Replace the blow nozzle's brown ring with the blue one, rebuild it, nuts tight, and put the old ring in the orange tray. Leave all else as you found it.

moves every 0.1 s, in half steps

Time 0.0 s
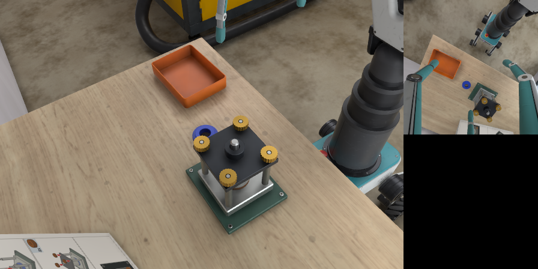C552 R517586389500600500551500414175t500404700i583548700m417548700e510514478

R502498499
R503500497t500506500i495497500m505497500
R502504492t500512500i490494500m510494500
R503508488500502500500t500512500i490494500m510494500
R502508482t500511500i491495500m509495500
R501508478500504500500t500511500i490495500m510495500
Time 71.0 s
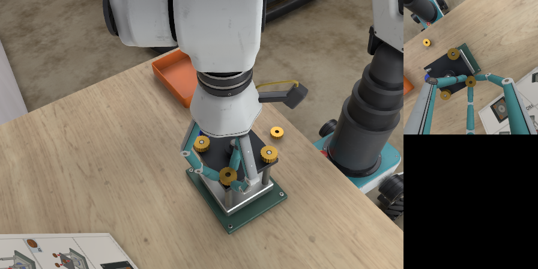C552 R506616320500600500456500410022t500483699i516509699m484508699e504553409

hold
hold
hold
hold
hold
R504498499500506500500t500506499i493496498m507496498
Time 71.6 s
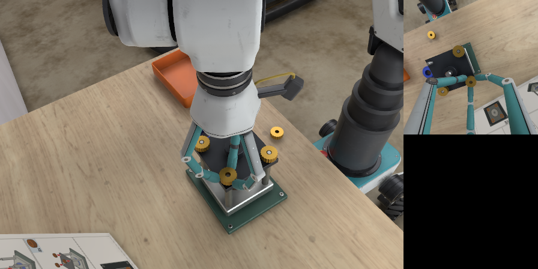C552 R506616320500600500466500406022t500483699i516509699m485508699e504553409

R504498499500520500500t500499500i500500501m500500501
R504498499500558500500i501501500m499500500
R502498499500600500500t500498500i501501500m499500500
R502498499500632500500t500498500i502501499m498500499
R502498500500646500500t500497500i502502500m498501500
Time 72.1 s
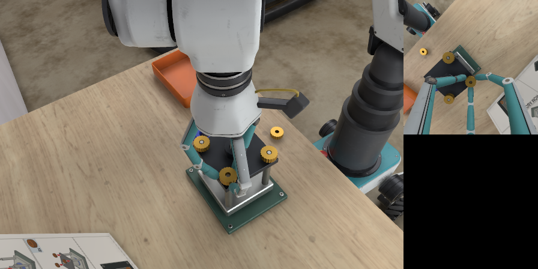C552 R506616320501600500428500431027t500480700i518510699m483510700e504552409

R504496501500652500500t500496500i503502500m497502500
R504498501500654500500m497502500e504484501
R504498499502654500500
R502498499502654500500m499501500
R502498499500654500500
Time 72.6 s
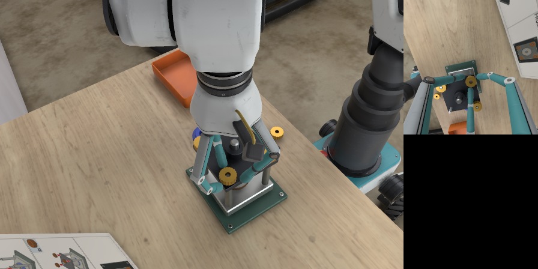C552 R506615320500600500405500530035t500476700i520512699m479512699e505549409

R502498500500654502500
R502498500500654502500
R504496501500654500500
R504498499500654500500
R502498499500654500500
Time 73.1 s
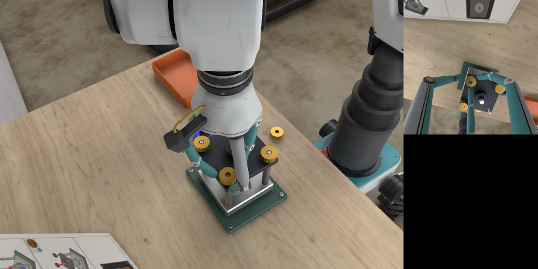C552 R506615320500600500482500598035t500476700i520512699m479512700e505547410

R502498499500654500500
R504498499500654500500e511482497
R504498501500654500500
R504498501502654500500
R504500501500654500500
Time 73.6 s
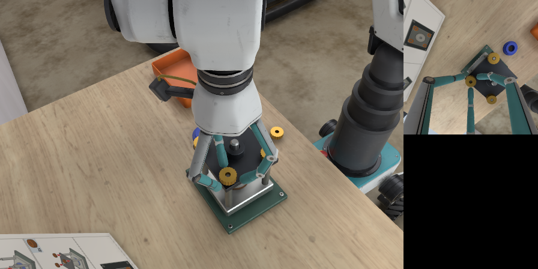C552 R506615320500600500578500562035t500476700i520512699m479512700e507543410

R502498499500654500500
R502498499500654500500
R504498499500646500500
R502498499502606500500
R502498500500560500500
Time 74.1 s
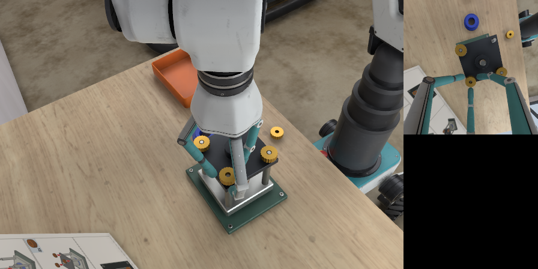C552 R506616320500600500594500467035t500476700i520512699m479512700e509540410

hold
R502498500500508500500
hold
hold
hold
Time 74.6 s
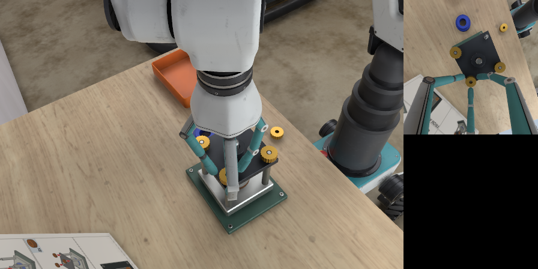C552 R506615320500600500590500457035t500476700i520512699m479512700e509540410

R504498501500496500500t500505500i496498500m504497500
R504498501500490500500
R504498501500476500500t500505500m505497500
R502498499500458500500t500505500i497498500m505498500e501504496
R502498499500426500500t500501500i497498501m501500500
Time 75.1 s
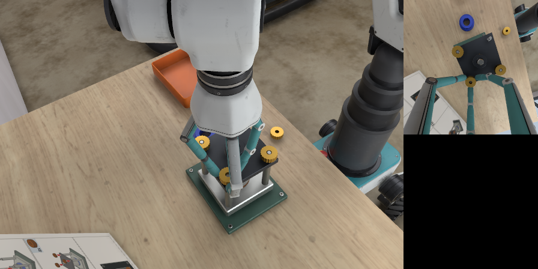C552 R506615320500600500595500468026t500481700i517510699m483509700e509540410

R504498499500392500500t500504499i497498499m505498498
R504500499500370500500t500509497i489493496m513494496
R504500499500358500500t500513495i486492494m516492494
R504498499500354502500i487492495
R504498501500352502500
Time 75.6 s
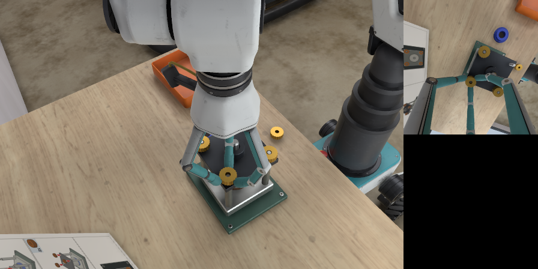C552 R506616320500600500586500550022t500483699i515509699m484508699e507543410

R504498501500352500500t500513496i485491494m516491494
R504498501500352500500t500512496i486492494m515492494
R504498501500352500500i486492495
R504496501500352500500t500514496i484490494m517491494
R504498499500352500500t500516495i482489493m519490493e497516497
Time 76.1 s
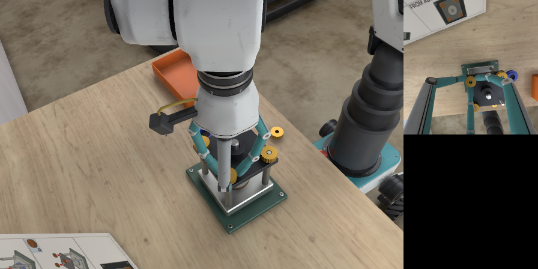C552 R506615320500600500501500600022t500482699i515509699m485508699e506547410

R504498499500354500500i481489492m520489492
R504498501500354500500
R504498501500352500500
R502496500500352500500
R502496500500352500500
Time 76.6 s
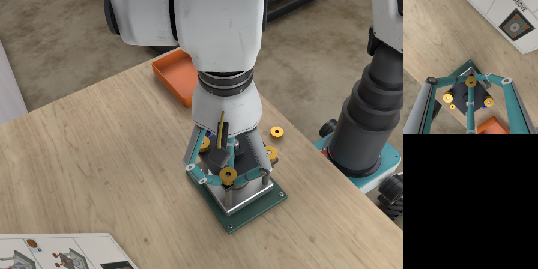C552 R506615320500600500414500552022t500483699i515508699m485509699e505549409

R502496499500352500500
R502496499500352500500e500512494
R502496499500352500500i480490492m519487492
R502494499500352500500
R504496501500352500500
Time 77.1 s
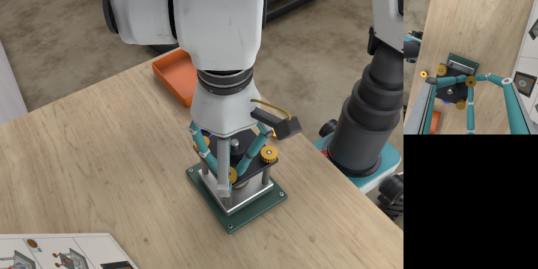C552 R506615320500600500412500453022t500483699i515509699m485508699e504552409

R504496501500360500500
R504496501500400500500
R502496500500444500500
hold
Rt500510497i487492495m513491495
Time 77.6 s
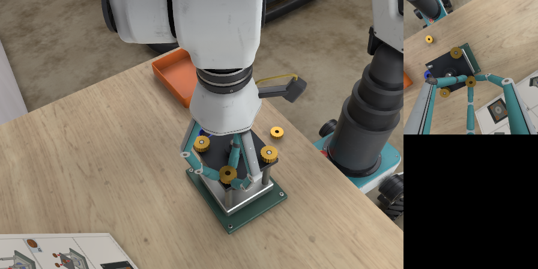C552 R506615320500600500458500409022t500483699i515509699m485508699e504553409

hold
hold
R504488499500504500500
R504474501500510500500
R504450507500532500500
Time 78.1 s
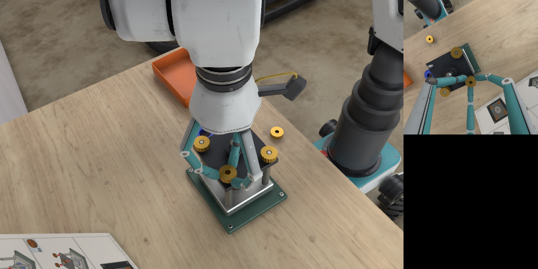C552 R506613320501600500457500410022t500483699i515509699m484508699e504552409

R506432518500556500500
R505432545502580500500e493458537
R507446572502594500500e475458568
R509474597502604500500
R510498610500612500500
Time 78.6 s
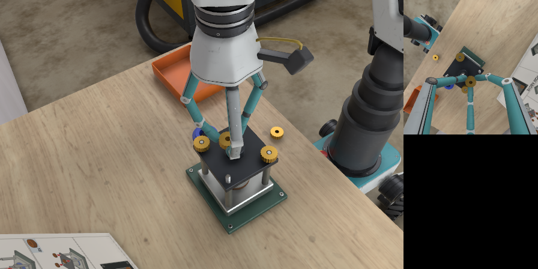C552 R506602330500600500417500444022t500483699i515509699m484508699e501544418

R509520612500620500500t500511497i485492495m515491495
R509534612500626500500t500513496i483491493m517490494
R512546608502630499500t500515495i481489492m519488492e466500601
R513554604502632499500i480488492m520488492e473498598
R510562599500632498500
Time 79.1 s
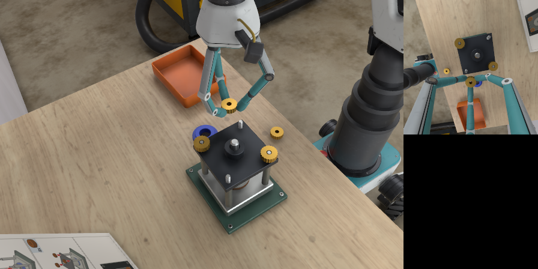C552 R508610353500600500404500527022t500483699i515509698m484508699e493543440

R511566596500630500500i481489492
R511576589500626500500
R510582583500622498500
R508590574500616498500e487522567
R508594566502610499500e488524555
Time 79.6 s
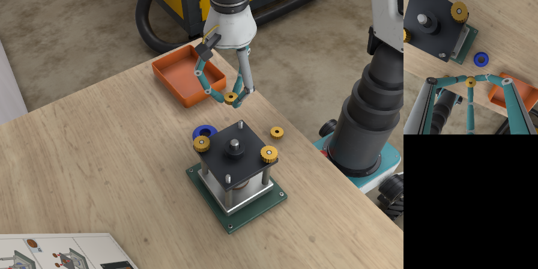C552 R509626371500600499459501591022t500483699i515509698m484508699e490546457

R508598551502600500500e491522537
R505596536502588500500
R505576520500562500500
R504552509500538500500t500510497i487492495m514491495
R503526503
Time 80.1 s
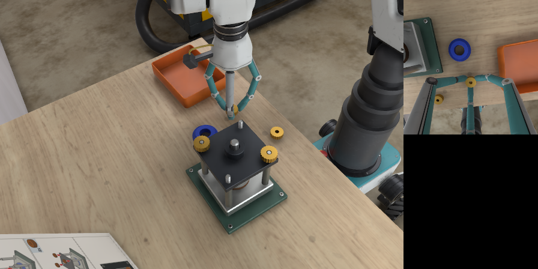C552 R510643378500600500513500599022t500483699i515509698m484508699e488550462

R504512501
hold
hold
hold
Rt500505499i493496498m507496498
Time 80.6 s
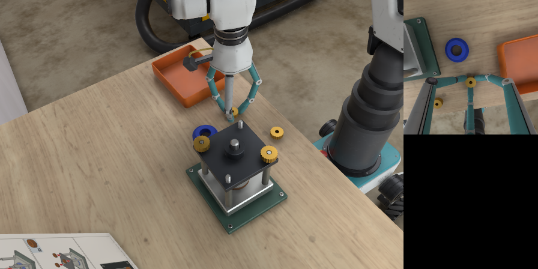C552 R510645378500600500516500599022t500483699i515509699m484508699e488551461

Rt500501500i500500501m500500501
Rt500499500i501500500m499500500
Rt500498500i501501500m499501500
Ri501501499m498501499
Rt500497500i502501500m498501500
Rt500495500i505503500m495503500
Rt500495500
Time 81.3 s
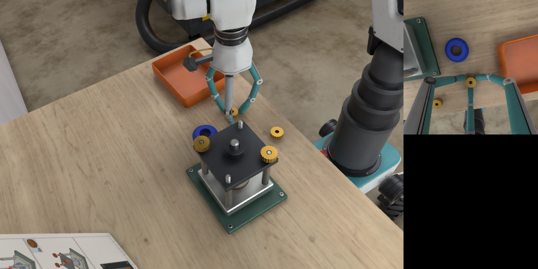C552 R510645378500600500516500599031t500478699i518511699m481510699e488551461

hold
hold
R502494499
R502488500
R500468498500512500500
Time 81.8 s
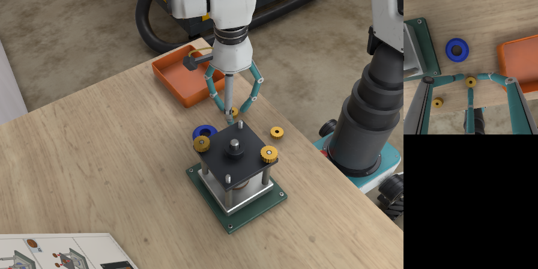C552 R510644378500600500516500599038t500475699i522513699m477512700e488550462

R501444496500534500500
R499424487500560500500
R494416474500580500500e519448490
R490414458500594500500
R485418447500604500500
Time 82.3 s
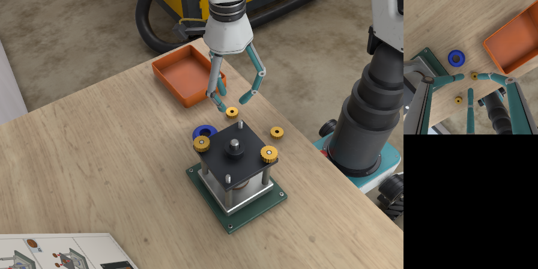C552 R508629374500600500560500580038t500475699i522513699m477512700e491542461

R483422438502612500500
R480428433502618500500
R479430429500622500500e529454441
R479434427500626502500e534452438
R478438424500628502500
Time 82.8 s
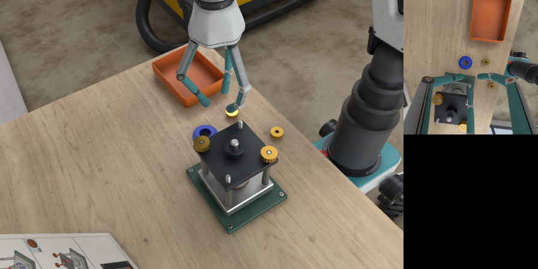C552 R503615360500600500600500509038t500475699i522513699m477512700e496532449

R476442422500628502500
R473448417500626500500
R472454415500622502500
R474470415500616502500
R478490422500610502500
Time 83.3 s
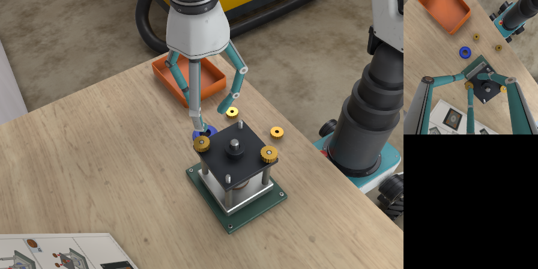C552 R497607343500600501571500430038t500475699i522513699m477512700e504526433

R484516440500602502500e523506440
R490544465498594501500e512508462
R496556483498574501500
R500550494498548501500
R502534499
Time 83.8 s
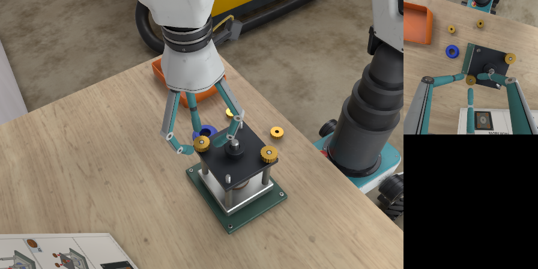C552 R495615337500600500525500403038t500475699i522513699m477512700e507528425

R502518499500510500500
hold
hold
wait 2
R504498501500498500500t500505500i496497500m505498500
R504498501500496500500t500510500i491495500m509495500
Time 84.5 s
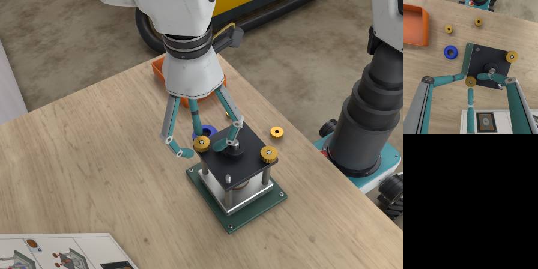C552 R495617337500600500523500403037t500476699i521513699m478512700e506528425

R502498500500492500500t500503499i496497499m506497498
R502498499500488500500t500500501i500500501m501500500
R502498499500476500500t500503499i496498499m505497498
R504498501500458502500t500511497i488493496m513493496
R504498501500426502500t500517494i480488492m520488492
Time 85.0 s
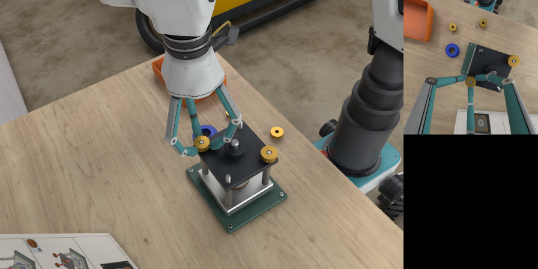C552 R495617337500600500535500406023t500482699i515510699m484509699e506529425

R504498501500398500500t500516495i481488492m522489492
R502496499500376500500
R502496499500368500500i483487493
R502496499500362500500
R504496499500362500500e484530500
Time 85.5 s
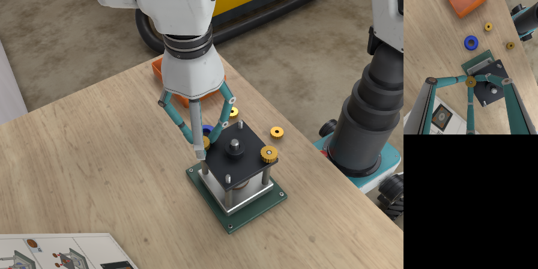C552 R495617337500600500592500461022t500483698i515509699m485508699e502534426

R504496501500362500500
R504496501500362500500
R504498501500362500500
R504498501500360500500e488526499
R504496501500360500500
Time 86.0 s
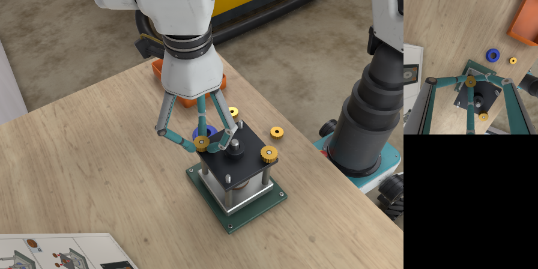C552 R495617337500600500584500554022t500483699i515509699m485508699e499540427

R504498501500362500500
R504496501500362500500
R502496500500362500500i481489493e492520498
R502498500500362500500
R502496500500362500500
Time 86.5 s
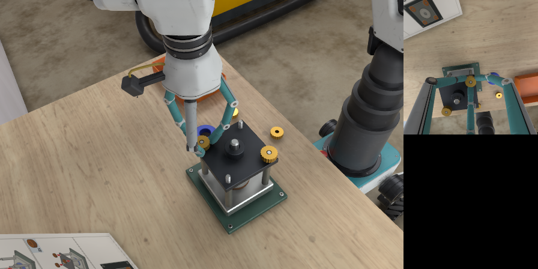C552 R495617337500600500503500600022t500483699i515509699m485508699e498543426

R502498500498360500500
R502498500498360500500
R504498501500362500500
R504498499500362500500e497516497
R504498499500362500500
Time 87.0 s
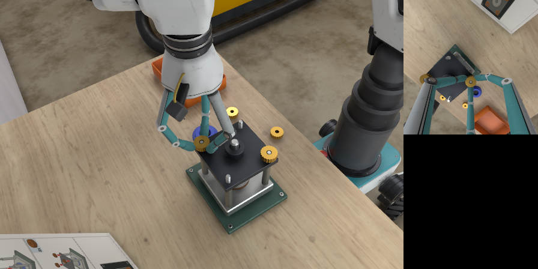C552 R495617337500600500419500559022t500483699i515509699m485508699e496548427

R504496501500360500500
R502498500500360500500
R502498499500360500500
R502496499500362500500
R502498499500362500500
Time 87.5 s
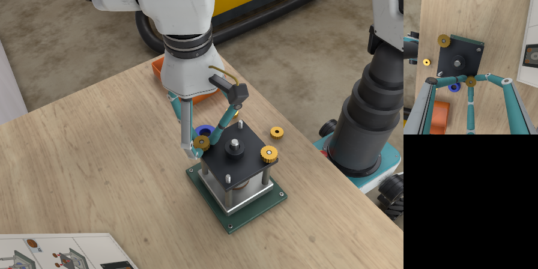C552 R495616337500600500406500466022t500483699i515509699m485508699e495551426

R504498499500362500500
R504498501500368500500e497512497
R504496501500404500500
R504498499500446500500
hold
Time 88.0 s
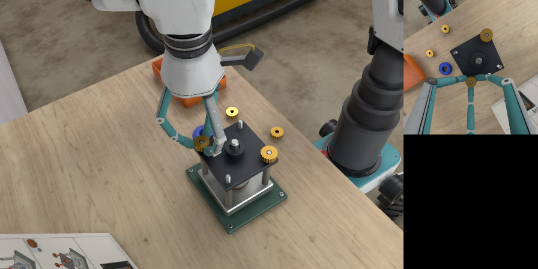C552 R495616337500600500457500410022t500483699i515509699m485509699e494553426

hold
hold
hold
R504498499500506500500t500507498i490494496m511494496
R502498499500518500500t500501500i500500501m501500500
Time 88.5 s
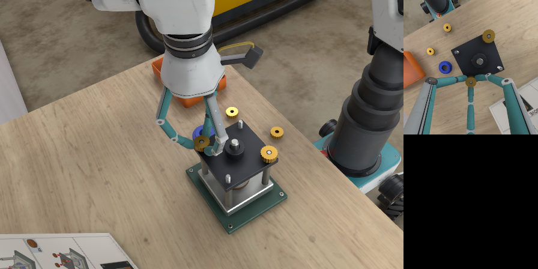C552 R495616337500600500458500409022t500483699i515509699m485509699e494553426

R502498499500558500500t500499500i501500500m499500500
R502498499500602500500t500498500i501501500m499500500
R502498499500636500500t500498500i501501500m498500500
R502498500500650500500t500498500i502502500m498501500e503484503
R504498501500656500500t500497500i503502500m497501500
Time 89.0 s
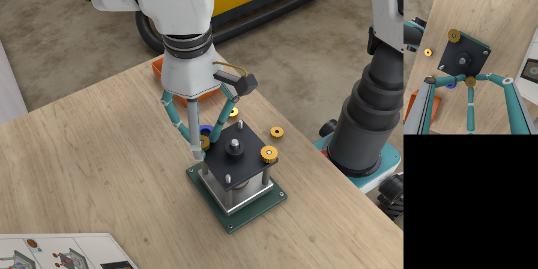C552 R495617337500600500407500463029t500479699i518511700m482511699e495551426

R504498501500658500500m497502500
R502496500500658500500t500498500i502501500
R502498499500658500500t500498500
R502498500502658500500m499500500
R504498499502658500500i501500500e509478498
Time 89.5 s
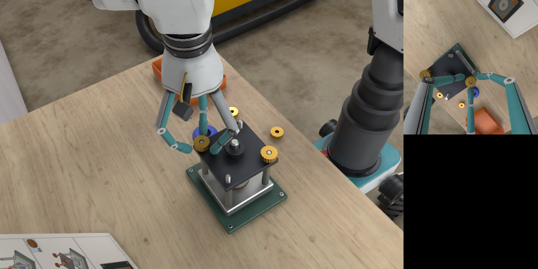C552 R495616337500600500426500567035t500476699i520512700m479512699e496548427

R504498499500658500500
R502498499500658502500
R502498500500658500500
R502498500500658500500
R502498500500656500500
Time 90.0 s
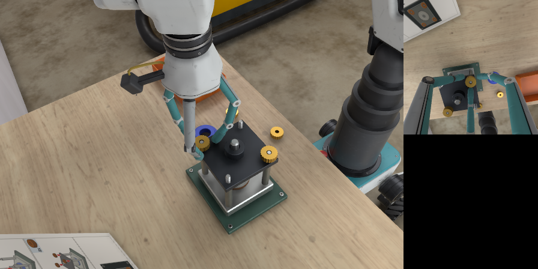C552 R495617337500600500527500596036t500476699i521512700m479512699e498543427

R504496501500656500500e511476497
R504496499500658500500
R504498499502658500500
R502498499502658500500
R502498499502658500500
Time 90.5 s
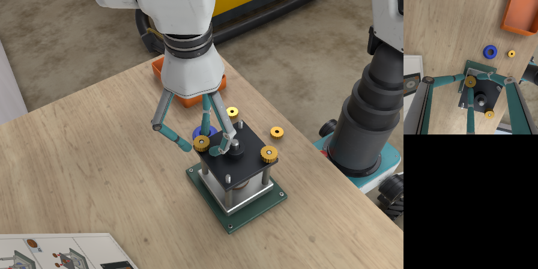C552 R495616337500600500598500520036t500476699i521512700m479512699e500538426

R502498499500658500500e516474496
R502498500500658502500
R502498500500658502500
R502498500500658500500
R502498499500658500500
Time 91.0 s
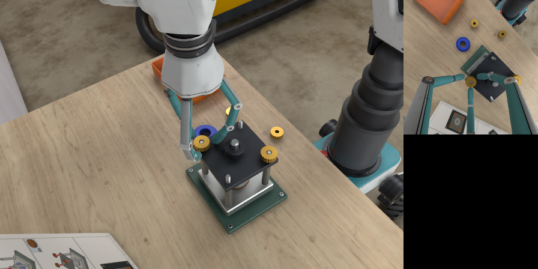C552 R495616337500600500561500421036t500476699i521512700m479512699e504532426

R504498499500650500500
R504496499500608500500
R502498500500562500500
R502498500
hold
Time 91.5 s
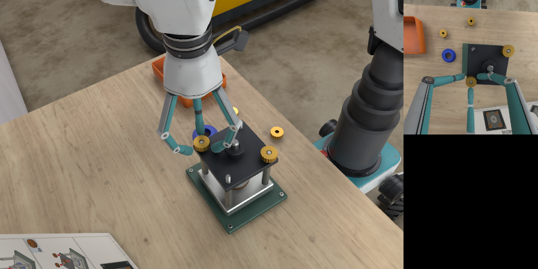C552 R495617337500600500507500400036t500476699i521512700m479512699e506528425

hold
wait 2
R502498499500496500500t500504500i495498500m504498500
R502498499500490500500t500509500e500502498
R502498499500476500500t500504500i496497500m504498500
R504498501500458500500t500504500i496497500m504498500
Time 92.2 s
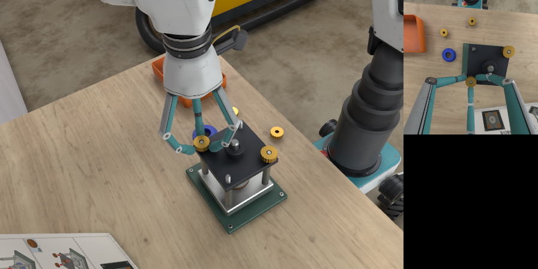C552 R495616337500600500512500401026t500481699i517510700m483510699e506528425

R504498499500426500500t500500501i499499500m501500500
R502498500500394500500t500507498i492495497m508496497
R502498500500372500500t500513496i486491494m516492494
R502498499500362500500t500517493i480487491m522489491
R502496499500358500500t500516494m521489492
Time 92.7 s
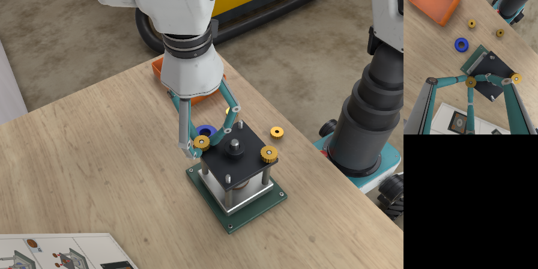C552 R495616337500600500573500432022t500483699i515510699m484509699e503533426

R504496499500358500500e485526502
R504496499498358500500t500515495
R504496499498356500500
R504496499500356500500
R504496499500356502500
